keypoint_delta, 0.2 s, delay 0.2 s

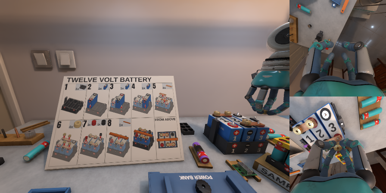R 394 123 301, 0 100 0, 37 0 -93, 16, tips 0 -14 122, 15 0 122, 0 15 122, -15 0 122. L -375 -3 58, 0 100 0, 95 0 -31, 31, tips 0 23 123, 23 0 123, 0 -22 123, -23 0 123. Base. Head -20 14. Camera 281, 0 25 97, 100 0 0

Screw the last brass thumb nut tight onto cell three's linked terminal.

R500519501506500486495500514t500512493i482500489m500481489r518500489 L500500500504500499496500502t500500500i500500500m500500500r501500500 B500500500
